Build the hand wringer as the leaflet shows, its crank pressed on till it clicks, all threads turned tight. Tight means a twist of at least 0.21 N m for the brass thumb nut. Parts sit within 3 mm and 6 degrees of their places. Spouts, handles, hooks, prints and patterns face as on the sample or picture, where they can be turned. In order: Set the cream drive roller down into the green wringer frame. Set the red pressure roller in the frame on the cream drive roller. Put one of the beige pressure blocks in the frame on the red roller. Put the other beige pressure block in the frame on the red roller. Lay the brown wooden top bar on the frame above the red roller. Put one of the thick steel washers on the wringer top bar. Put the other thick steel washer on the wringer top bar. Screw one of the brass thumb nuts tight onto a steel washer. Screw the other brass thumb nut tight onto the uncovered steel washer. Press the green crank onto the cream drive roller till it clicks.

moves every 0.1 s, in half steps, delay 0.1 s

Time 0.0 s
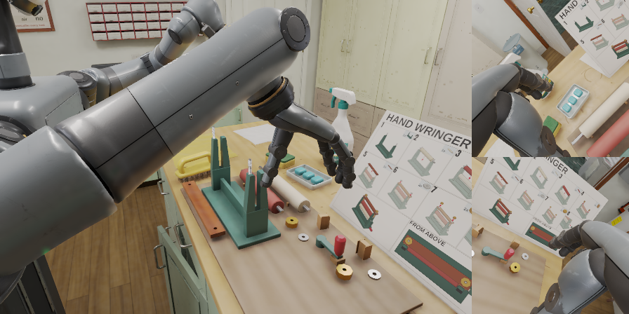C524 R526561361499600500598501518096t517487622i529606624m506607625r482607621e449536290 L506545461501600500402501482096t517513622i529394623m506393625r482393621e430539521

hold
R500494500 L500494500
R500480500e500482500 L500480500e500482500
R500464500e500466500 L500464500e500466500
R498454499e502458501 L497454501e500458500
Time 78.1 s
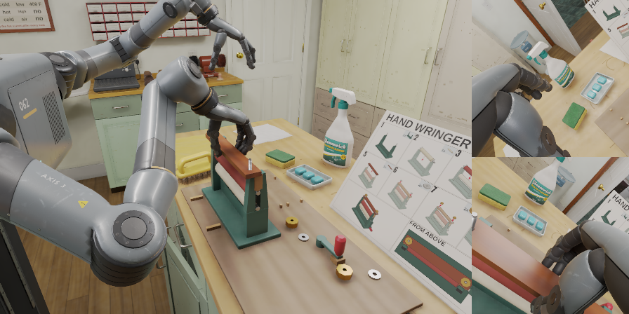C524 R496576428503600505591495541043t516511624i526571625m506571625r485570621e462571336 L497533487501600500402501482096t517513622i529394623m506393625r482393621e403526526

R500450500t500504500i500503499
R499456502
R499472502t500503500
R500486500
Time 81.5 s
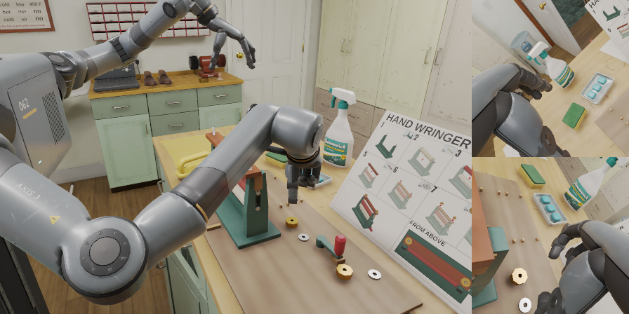C524 R534598402499600500541500591029t517515608i527577609m506544575r487540567e460568326 L497533487501600500402501482096t517513622i529394623m506393625r482393621e403526526

R523594484498488499500m500499500
R517568488499492497500
R510542493499494497500
R504520495
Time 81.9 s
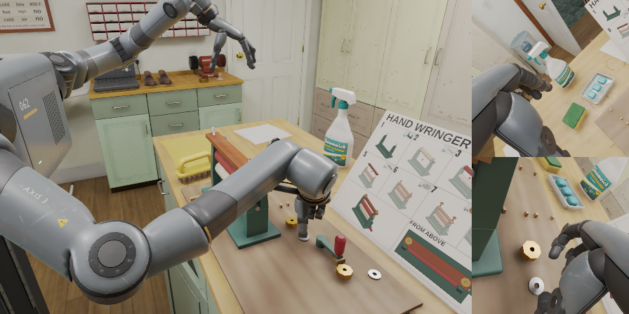C524 R538616399499600500534500594029t517515608i527577609m506544575r487540567e459572329 L497533487501600500402501482096t517513622i529394623m506393625r482393621e403526526

R501508498500498500500
hold
R500500500
hold
hold
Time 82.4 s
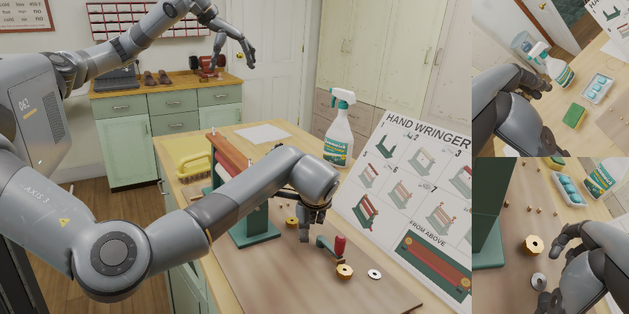C524 R539618398499600500532500595029t517515608i527577609m506543575r487540567e459573330 L497533487501600500402501482096t517513622i529394623m506393625r482393621e403526526

R500508500t500504500i500496500
R499518502t500505500i500495500
R499524502i500495500
R500522500t500504500i500495500
R501518498i500495500
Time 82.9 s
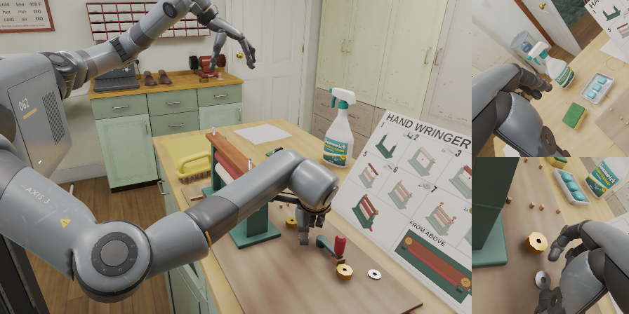C524 R539622399499600500532501595022t517519608i526573609m506543575r487540567e458574331 L497533487501600500402501482096t517513622i529394623m506393625r482393621e403526526

R501514498i500495500
R500508500t500502500i500495500
Rt500503500i500495500
Rt500503500i500495500
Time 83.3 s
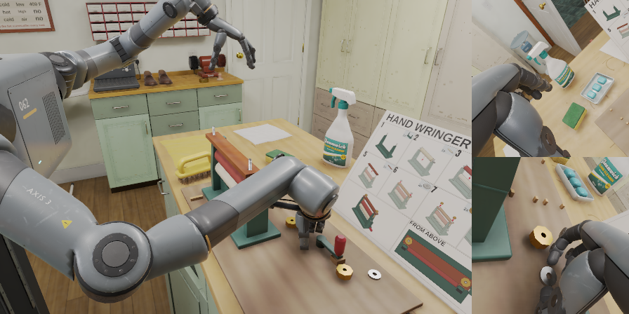C524 R539625399499600500532501595016t518522608i526567609m506543575r487540567e458574331 L497533487501600500402501482096t517513622i529394623m506393625r482393621e403526526

Rt500504500i500495500
Rt500504500i500495500
Rt500502500i500499500
Rt500501498i500498498m500500499r500500499
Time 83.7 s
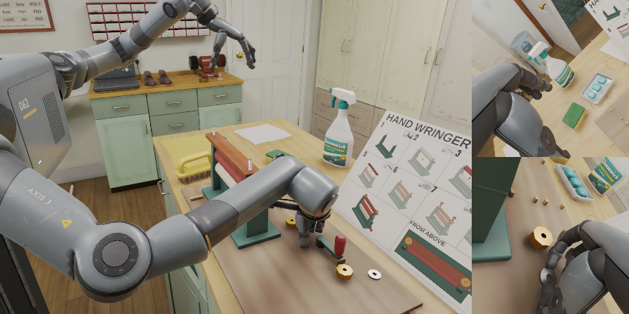C524 R539625399499600500532500595010t517526609i525561610m506543575r487540567e458574331 L497533487501600500402501482096t517513622i529394623m506393625r482393621e403526526

Rt501503498i500496497m500500497r500500497
hold
Rt500504499i499494498m500500497r500500497
R500498500m500500497r500500497
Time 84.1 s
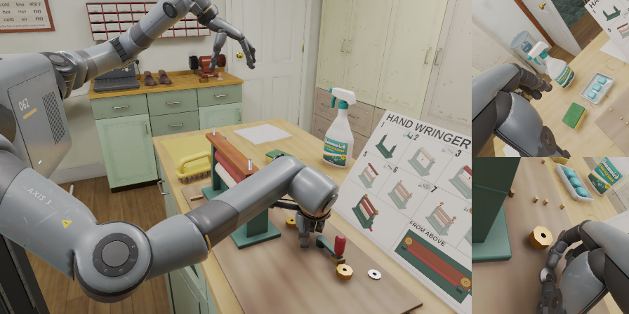C524 R539625399499600500532501595009t518527608i525562609m506543572r487540564e458574331 L497533487501600500402501482096t517513622i529394623m506393625r482393621e403526526

R500492500t500504498i499493497m500500497r500500497
R500482500t501505498i500492496m500500497r500500497
R497464503
R490444507m500500497r500500497
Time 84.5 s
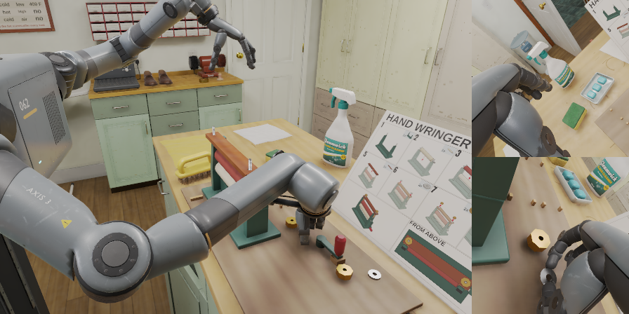C524 R539622399499600500532501595009t517527608i525561610m506544569r487540561e458574331 L497533487501600500402501482096t517513622i529394623m506393625r482393621e403526526

R480426520
R471414531m500500497r500501498
R467408534e511476490
R465404533
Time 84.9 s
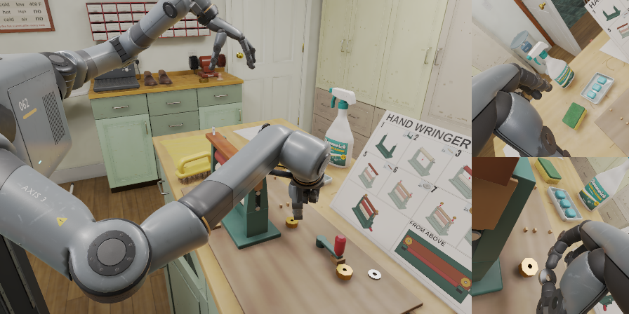C524 R534605404500600500532500595009t517527608i525561610m506544565r487541558e459571329 L497533487501600500402501482096t517513622i529394623m506393625r482393621e403526526

R465406533m500501498r500501499
R465406535
R460412541
R452422548
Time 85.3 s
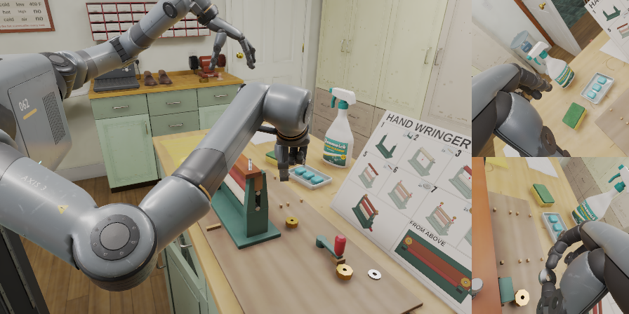C524 R527585411500600500532500595009t517527608i525561610m506545563r487542557e462565328 L497533487501600500402501482096t517513622i529394623m506393625r482393621e403526526

R442440560499500502500
R435458567
R430476572
R427490575
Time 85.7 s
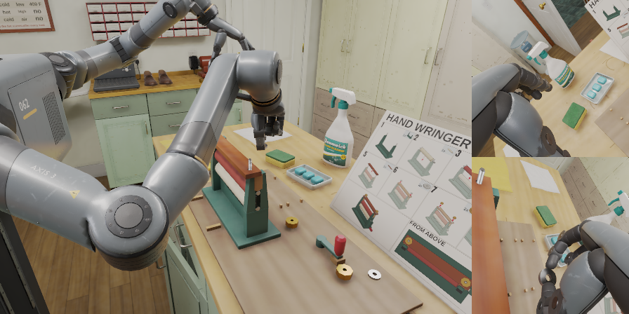C524 R514573425499600499533501595009t517527608i525561610m506545563r487542557e465562333 L497533487501600500402501482096t517513622i529394623m506393625r482393621e403526526

R424494576
R425490574
R427484575500500500500
R429480571
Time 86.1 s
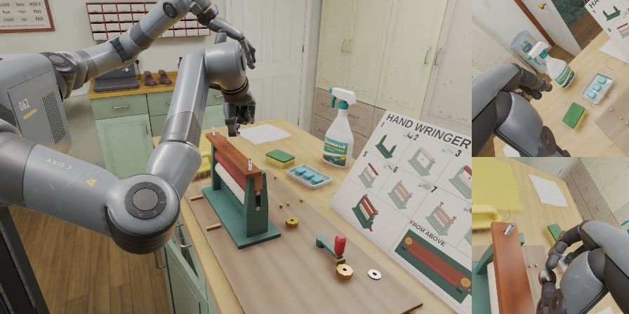C524 R498571441499600499533501595009t517527608i525561610m506545563r487542557e467563342 L497533487501600500402501482096t517513622i529394623m506393625r482393621e403526526

R436478563
R448484553
R468498532
R488512512
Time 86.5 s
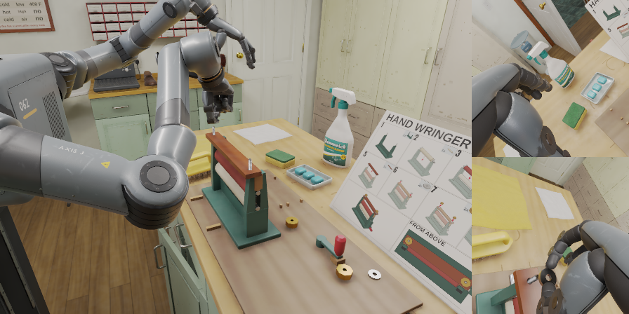C524 R486567454499600499533502595009t517527608i525561610m506545563r487542557e468560353 L497533487501600500402501482096t517513622i529394623m506393625r482393621e403526526

R497514501
hold
R501502498500500500500
R500500500
